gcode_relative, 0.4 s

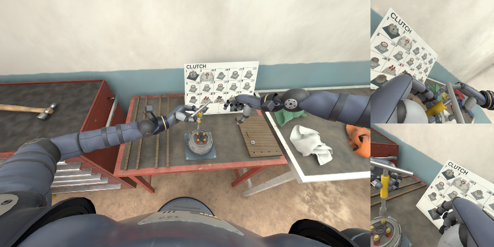R 505 -165 1017, -7 35 -93, 82 55 14, 47, tips 15 4 124, 15 89 124, 6 44 74, -10 41 66, -22 39 60. L 470 -25 1039, -16 -99 -1, -99 16 3, 9, tips 16 -34 124, 24 -58 126, 7 -58 125, -11 -43 56, -22 -42 51. Base. Camera 123 6 1469, 58 5 -82, 8 -100 0

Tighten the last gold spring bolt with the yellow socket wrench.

T1 G91 G1 X0.0 Y0.0 Z0.0 A0.0 B0.0 C0.0 S47.4
T2 G91 G1 X0.4 Y-0.5 Z-19.2 A0.1 B-1.0 C4.2 S0.0
